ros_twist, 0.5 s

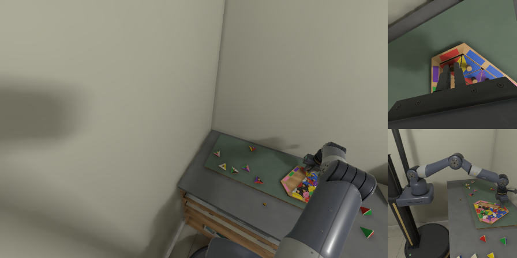R 720 -234 49, 16 -2 -99, -15 -99 -1, 10. Base. Camera 18 190 768, 68 33 -66, 44 -90 0

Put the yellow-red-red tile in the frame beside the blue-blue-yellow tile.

twist: {linear: {x: 0.002, y: -0.005, z: -0.010}, angular: {x: 0.00, y: 0.00, z: 0.00}}
gripper: {position: 0.022}
cmd_vel: {linear: {x: 0.000, y: 0.000}, angular: {z: 0.000}}
